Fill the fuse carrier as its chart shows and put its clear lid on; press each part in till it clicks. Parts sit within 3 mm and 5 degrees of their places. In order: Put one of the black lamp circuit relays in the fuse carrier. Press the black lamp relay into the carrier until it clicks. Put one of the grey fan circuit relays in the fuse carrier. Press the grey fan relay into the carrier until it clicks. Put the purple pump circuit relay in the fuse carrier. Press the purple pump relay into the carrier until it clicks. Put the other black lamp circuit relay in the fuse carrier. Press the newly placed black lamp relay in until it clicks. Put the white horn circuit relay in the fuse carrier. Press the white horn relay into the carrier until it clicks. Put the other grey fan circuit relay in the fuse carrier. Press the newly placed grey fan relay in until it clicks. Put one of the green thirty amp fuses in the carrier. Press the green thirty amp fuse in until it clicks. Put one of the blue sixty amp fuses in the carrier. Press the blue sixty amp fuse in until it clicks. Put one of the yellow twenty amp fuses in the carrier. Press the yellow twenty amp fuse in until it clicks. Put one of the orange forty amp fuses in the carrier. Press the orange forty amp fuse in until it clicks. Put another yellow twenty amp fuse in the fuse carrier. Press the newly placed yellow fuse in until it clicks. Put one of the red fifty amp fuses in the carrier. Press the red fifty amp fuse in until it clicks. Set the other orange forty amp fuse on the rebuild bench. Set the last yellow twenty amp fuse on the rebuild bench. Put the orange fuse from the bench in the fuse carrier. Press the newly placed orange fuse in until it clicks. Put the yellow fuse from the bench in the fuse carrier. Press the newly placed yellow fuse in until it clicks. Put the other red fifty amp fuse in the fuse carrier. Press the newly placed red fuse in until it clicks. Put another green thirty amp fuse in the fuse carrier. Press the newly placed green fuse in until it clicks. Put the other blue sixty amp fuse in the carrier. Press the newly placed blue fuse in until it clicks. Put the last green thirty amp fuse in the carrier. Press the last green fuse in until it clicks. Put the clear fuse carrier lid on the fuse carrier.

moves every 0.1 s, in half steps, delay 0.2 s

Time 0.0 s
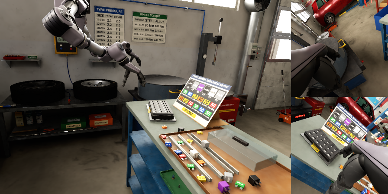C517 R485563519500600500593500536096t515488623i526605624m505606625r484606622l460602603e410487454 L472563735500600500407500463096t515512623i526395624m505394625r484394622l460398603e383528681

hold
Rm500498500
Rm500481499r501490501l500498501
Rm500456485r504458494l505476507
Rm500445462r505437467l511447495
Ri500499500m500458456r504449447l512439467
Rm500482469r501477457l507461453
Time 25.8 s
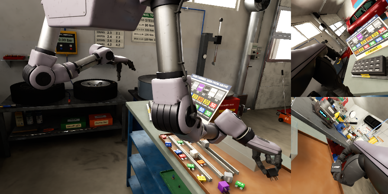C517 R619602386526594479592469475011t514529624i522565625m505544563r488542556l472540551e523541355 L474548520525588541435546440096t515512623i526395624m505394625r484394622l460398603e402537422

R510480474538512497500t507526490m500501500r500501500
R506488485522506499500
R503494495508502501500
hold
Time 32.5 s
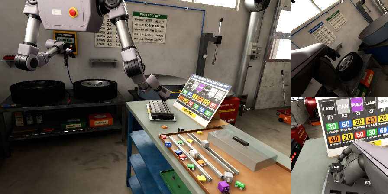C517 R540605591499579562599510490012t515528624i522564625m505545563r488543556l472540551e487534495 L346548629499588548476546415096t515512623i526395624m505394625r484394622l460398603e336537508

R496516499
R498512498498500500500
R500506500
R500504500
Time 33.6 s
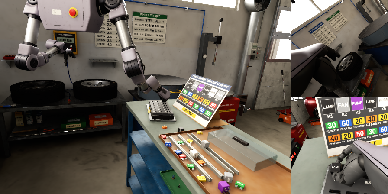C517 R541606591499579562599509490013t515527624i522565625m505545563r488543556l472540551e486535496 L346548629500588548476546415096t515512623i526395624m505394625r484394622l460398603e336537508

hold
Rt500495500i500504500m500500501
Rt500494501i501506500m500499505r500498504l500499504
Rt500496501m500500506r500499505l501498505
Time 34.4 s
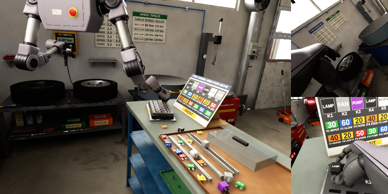C517 R540607591499579561599510490023t515521625i523572625m505545569r488542561l473538557e486535496 L346548629499588548476546415096t515512623i526395624m505394625r484394622l460398603e336537508

R500468500r500499502
R492478499
R476488499
R466500501
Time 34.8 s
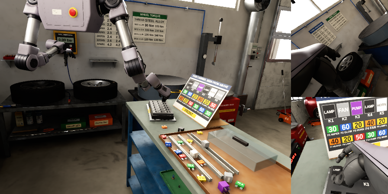C517 R540601591499579561599510490021t515522624i523571625m505544574r489540566l473538559e488533493 L346548629500588548476546415096t515512623i526395624m505394625r484394622l460398603e336537508

R470504500
R482506501
R494510499
R498514498
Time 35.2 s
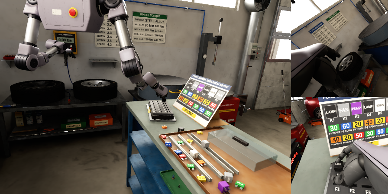C517 R535600591499579561599509490021t515522624i523571625m505544574r489540566l473538559e484534492 L346548629499588548476546415096t515512623i526395624m505394625r484394622l460398603e336537508

R498516498
R498514498
R495518497
R495522493i500502501
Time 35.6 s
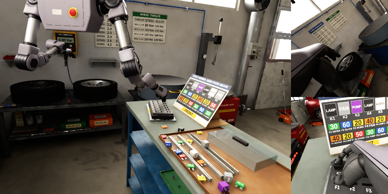C517 R534602591499579562599509490021t515522624i523570625m505544574r489540566l473538559e483535492 L346548629500588548476546415096t515512623i526395624m505394625r484394622l460398603e336537508

R494524489
R494524489i500503501
R493520495i500502501
R494518501i500502501
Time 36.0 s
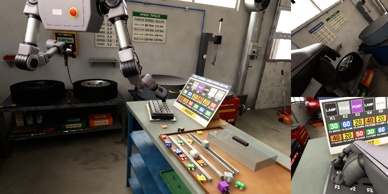C517 R534603591500578562599508490021t515522624i523570625m505544574r489540566l473538559e482535493 L346548630500588548476546415096t515512623i526395624m505394625r484394622l460398603e336537508

R495518497
hold
Ri500503501
hold
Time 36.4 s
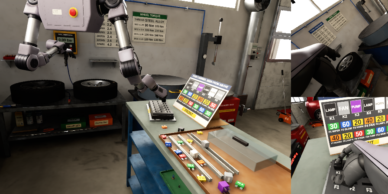C517 R534603591500578562599507490021t515522624i523570625m505544574r489540566l473538559e482535493 L347548629500588548476546415096t515512623i526395624m505394625r484394622l460398603e336537508

hold
R498498498i500504501
R500476502
R503454504
R506446499i500499500
R512460472493498495500i500498500
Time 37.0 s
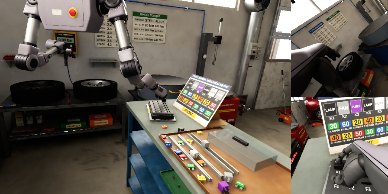C517 R534602591499579562599509490022t515522624i523574626m505544574r489540566l473538559e483535492 L346548629499588548476546415096t515512623i526395624m505394625r484394622l460398603e336537508

R520478443486496490500i500498499
R532492416480494485500
R538498401475492483500
R545506392471492482500
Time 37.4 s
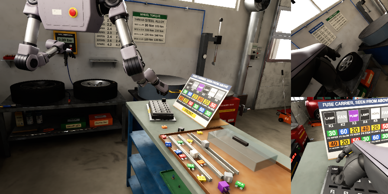C517 R536594585501581558599505491022t515522624i523572626m505544574r489540566l473538559e488530485 L346548629500588548476546415096t515512623i526395624m505394625r484394622l460398603e336537508

R548512384467494483500
R546516384465494485500
R546516384465494485500
R548518382465494485500
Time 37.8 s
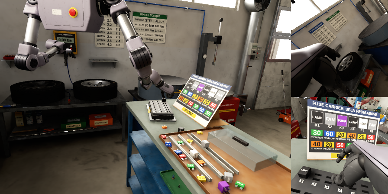C517 R545595563509591541600492496022t515522624i523572625m505544574r489540566l473538559e498518473 L346548629500588548476546415096t515512623i526395624m505394625r484394622l460398603e336537508

R544518384466494487500
R544518383466494489500
R543518381466494489500
R543516379466494491500
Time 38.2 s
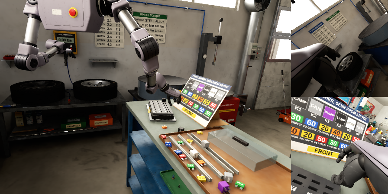C517 R555598539517597519598482504022t515522624i523572625m505544574r489540566l473538559e504507466 L346548629500588548476546415096t515512623i526395624m505394625r484394622l460398603e336537508

R541516379466496491500
R541514381467496493500
R539512381467496495500
R539510379467496495500
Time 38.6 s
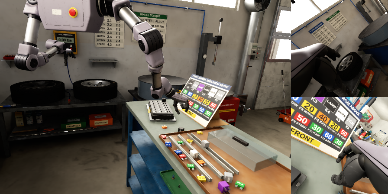C517 R564602513524597497596477513022t515522624i523572625m505544574r489540566l473538559e507500462 L346548629500588548476546415096t515512623i526395624m505394625r484394622l460398603e336537508

R537508379469498494500
R533508378469498496500
R534506376467500499500
R533508382467500499500
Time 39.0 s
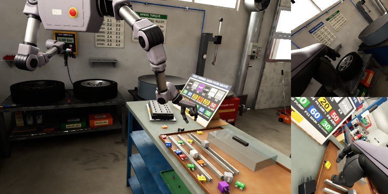C517 R572604488528593476595477521022t515522624i523572625m505544574r489540566l473538559e507497460 L346548629500588548476546415096t515512623i526395624m505394625r484394622l460398603e336537508

R531510390470500500500
R525512405474502502500
R521510424480504501500
R512508456488502502500
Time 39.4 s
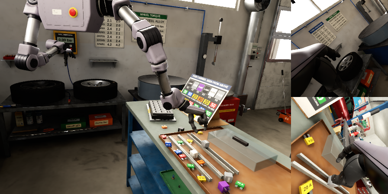C517 R579605463528585456595482526022t515522624i523572625m505544574r489540566l473538559e505499460 L346548629500588548476546415096t515512623i526395624m505394625r484394622l460398603e336537508

hold
hold
hold
hold
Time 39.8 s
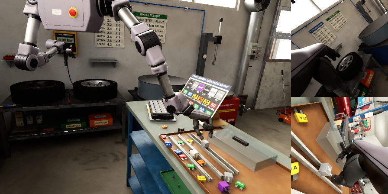C517 R582606452527581448595485527022t515522624i523572625m505544574r489540566l473538559e504502461 L346548629499588548476546415096t515512623i526395624m505394625r484394622l460398603e336537508

R500512500500504498500
R500524500500508498500
R500532500
R502528500
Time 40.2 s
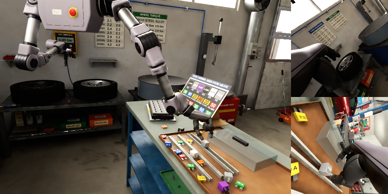C517 R582608452527581447596485525022t515522624i523572625m505544574r489540566l473538559e503503462 L346548629500588548476546415096t515512623i526395624m505394625r484394622l460398603e336537508

R502522498
R500518500
R498514500
R498510500
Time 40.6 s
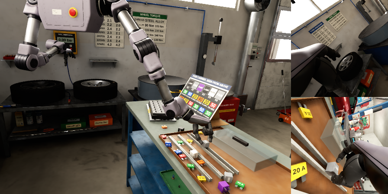C517 R582613451526581447596485523022t515522624i523572625m505544574r489540566l473538559e502510467 L346548629499588548476546415096t515512623i526395624m505394625r484394622l460398603e336537508

R500506500
hold
hold
hold
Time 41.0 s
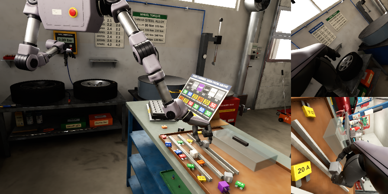C517 R582615452526581447596485523022t515522624i523572625m505544574r489540566l473538559e501513470 L346548629499588548476546415096t515512623i526395624m505394625r484394622l460398603e336537508

Rt500503500i500498500
Rt500505500i500496500
hold
Rt500504500i500496500
Rt500504500i500496500
Rt500501500
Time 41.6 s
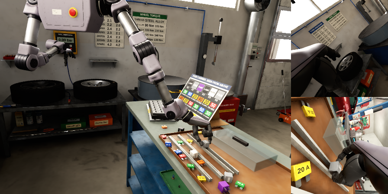C517 R582615451526581447596485523016t516526624i522569625m505544574r489540566l473538559e501513470 L346548629499588548476546415096t515512623i526395624m505394625r484394622l460398603e336537508

Rt500504499i500497499
Rt501515496i499487496m500500498r500500498l500500499
Rt502526491i498478491m500500497r500500497l500500497
Rt503528490i498475490m500500497
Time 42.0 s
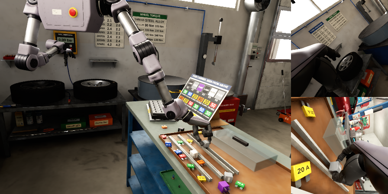C517 R582615451526581447596485523013t515527624i522566625m505544574r489540566l473538559e501513470 L346548629499588548476546415096t515512623i526395624m505394625r484394622l460398603e336537508

R500498500i498474489m500500497r500500497
R500492500t505526490m500500497r500500497l500500498
R500484500m500500497l500500498
R500476500t506526490m500500497r500500497l500500498
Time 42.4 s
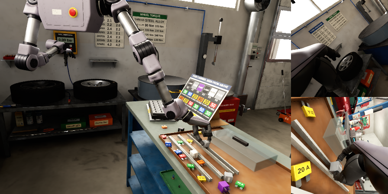C517 R582615452526581447596485523010t513530624i522565625m505544570r489540562l473538556e501513469 L346548629499588548476546415096t515512623i526395624m505394625r484394622l460398603e336537508

R500466500m500500497l500501498
R500454500
R502460500m500500497r500501498l500501498
R500480500
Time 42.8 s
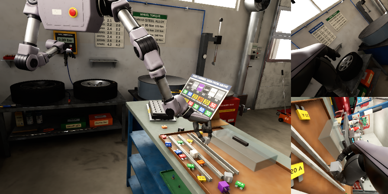C517 R582609452526581447596485523010t513530624i522565625m505544566r489540559l473538553e502507465 L346548629500588548476546415096t515512623i526395624m505394625r484394622l460398603e336537508

hold
Rt507526490m500501498r500501499l500501499
hold
R498500516499500496500
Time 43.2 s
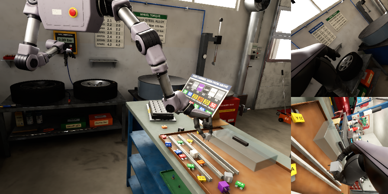C517 R582605452526581447596485523010t513530624i522565625m505544564r488541557l473539552e504501461 L346548629499588548476546415096t515512623i526395624m505394625r484394622l460398603e336537508

R492500546501500492500r500501499
R485502581500500488500
R480502602498500484500
R479502618498502484500
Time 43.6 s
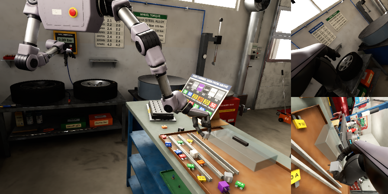C517 R581605457529580447595481523011t514530624i522565625m505545562r488542556l472540551e504502461 L346548629499588548476546415096t515512623i526395624m505394625r484394622l460398603e336537508

R476502627500504484500
R475500631500506486500
R471498634498508488500
R470496630499510492500
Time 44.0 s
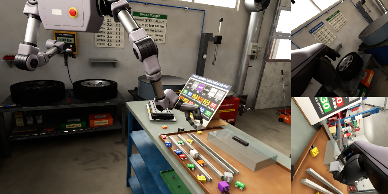C517 R577605481536576446593471521011t514530624i522565625m505545562r488543556l472540551e501509466 L346548629499588548476546415096t515512623i526395624m505394625r484394622l460398603e336537508

R468492630499510496500
R466490628500510498500
R466488628500512498500
R464486630502512500500t508526490
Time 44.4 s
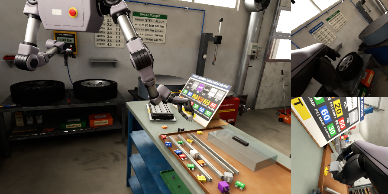C517 R570604508536574443593467515011t514530624i522565625m505545562r488543556l472540551e497522477 L346548629499588548476546415096t515512623i526395624m505394625r484394622l460398603e336537508

R464482628502512502500
R462482627501512506500
R458482625501512508500
R456482626503510510500
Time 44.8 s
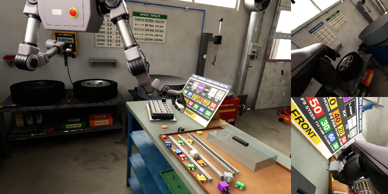C517 R563601534531575441594467507011t516529624i522566625m505545562r488543556l472540551e492532494 L346548629499588548476546415096t515512623i526395624m505394625r484394622l460398603e336537508

R453484624504510512500t504527490
R451488622504510514500
R449488619504510514500
R449490608504506514500
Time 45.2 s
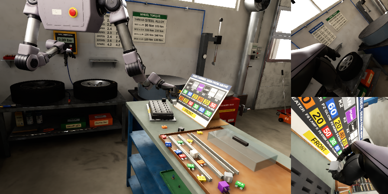C517 R553598559521578440597474499011t517529624i522565625m505545562r488543556l472540551e487538516 L346548629499588548476546415096t515512623i526395624m505394625r484394622l460398603e336537508

R453492596502504514500
R467502567502504512500
R487518532
R497530507
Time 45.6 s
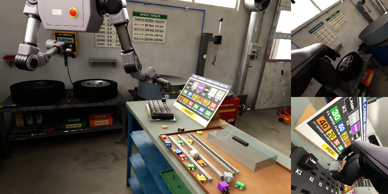C517 R543596580510580441598483494011t516529624i522565625m505545562r488543556l472540551e481538537 L346548629499588548476546415096t515512623i526395624m505394625r484394622l460398603e336537508

R500530498
R500520500
hold
R502504498t504527490
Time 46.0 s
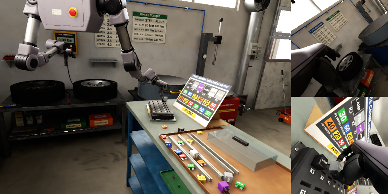C517 R542601583508581441599485493011t516529624i522565625m505545562r488543556l472540551e479536544 L346548629499588548476546415096t515512623i526395624m505394625r484394622l460398603e336537508

hold
R500500500
R498502500t505530488i498470487
R498508500500498500500t505531487i498469486
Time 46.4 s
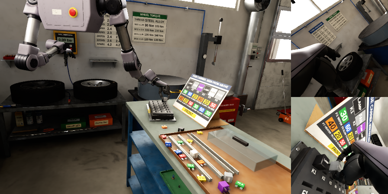C517 R542602583509581442599485493011t516529624i522565625m505545562r488543556l472540551e479536544 L346548629499588548476546415096t515512623i526395624m505394625r484394622l460398603e336537508

R498514498
R498512500
R498512500
R500512500
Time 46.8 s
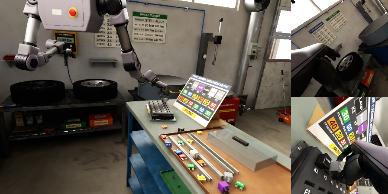C517 R541604582509581442599485494011t514530624i522565625m505545562r488543556l472540551e479536545 L346548629499588548476546415096t515512623i526395624m505394625r484394622l460398603e336537508

R498512498
R497516496
hold
R498508498
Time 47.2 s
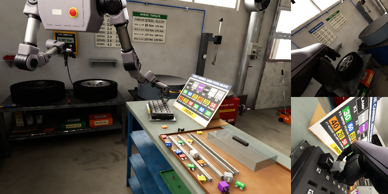C517 R541605583509581442599485494010t512531623i522565625m505545562r488543556l472540551e479536546 L346548629500588548476546415096t515512623i526395624m505394625r484394622l460398603e336537508

R498506498t510530487i497468485
hold
hold
Rt505516495i498483494
Rt499500500i500500501
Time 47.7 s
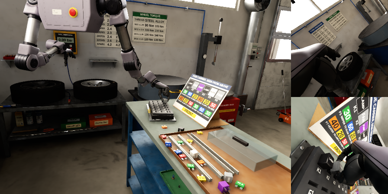C517 R542605583509581442599485494010t512531623i522565625m505545562r488543556l472540551e479536546 L346548629500588548476546415096t515512623i526395624m505394625r484394622l460398603e336537508

Ri500501500
R498506498t500499500
Ri500500499
Rt501499500
Rt501495500i500504500m500500501r500500501
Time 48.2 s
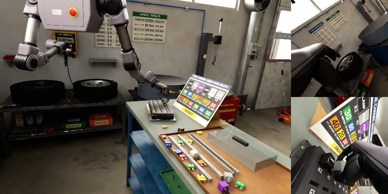C517 R541606583509581442599485494013t511529623i522568626m505545562r488543556l472540551e479536546 L346548629499588548476546415096t515512623i526395624m505394625r484394622l460398603e336537508

Rt503492500i501505500m500499505r500498505l500499504
Rt503493501m500499506r500499505l501498505
Rt502497501i500501500m500500506r500499505l501498506
R500490500i500499501m500500506r500499505l500499504
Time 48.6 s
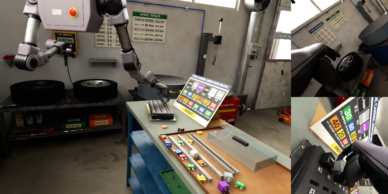C517 R541606582509581442599485494019t512524623i523571625m505545564r488542557l472540552e479536546 L346548629499588548476546415096t515512623i526395624m505394625r484394622l460398603e336537508

R500476500i500498500m500500505r500499505l500500503
R500466500m500499504
R500466500i500499500r500500502
R492476499t501500500
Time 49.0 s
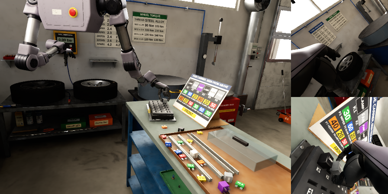C517 R541604582509581442599485494022t514521624i523572626m505544572r489540564l473538558e479536545 L346548629499588548476546415096t515512623i526395624m505394625r484394622l460398603e336537508

R476488499
R467500497
R471506496500500500500
R484506498
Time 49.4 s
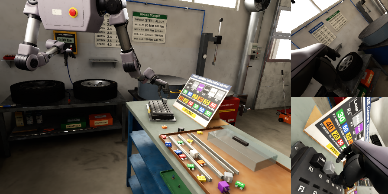C517 R539599582509581442599485494021t515521624i523571626m505543574r489540566l473538559e478537541 L346548629500588548476546415096t515512623i526395624m505394625r484394622l460398603e336537508

R492510501
R496514501
R498516498
R495520497
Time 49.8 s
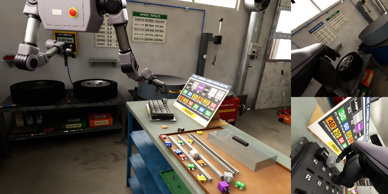C517 R535600582509581442599485494021t515521624i523571626m505543574r489540566l473538559e475538540 L346548629499588548476546415096t515512623i526395624m505394625r484394622l460398603e336537508

R493522497
R493524495
R492526489
R492526489
